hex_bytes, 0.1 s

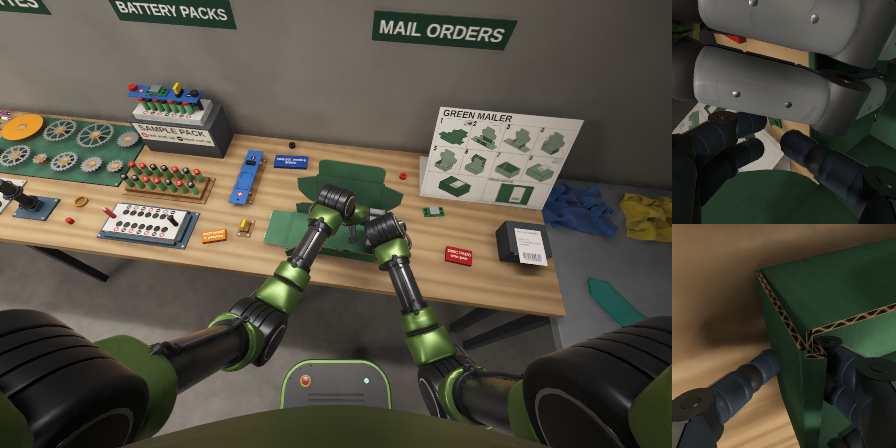R 127 843 414, -23 89 39, -93 -32 17, 5, tips 0 -10 147, 12 10 146, -12 13 144. L 142 789 459, 81 57 11, -58 77 28, 10, tips 0 6 140, 12 -20 146, -12 -21 147. Base. Head 0 60. Camera 878, 0 87 50, 100 0 0

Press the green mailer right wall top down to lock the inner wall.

800800800800800800FFF800800800800800800800800800800800800800800800C35800822803800800800800800800800800800800800
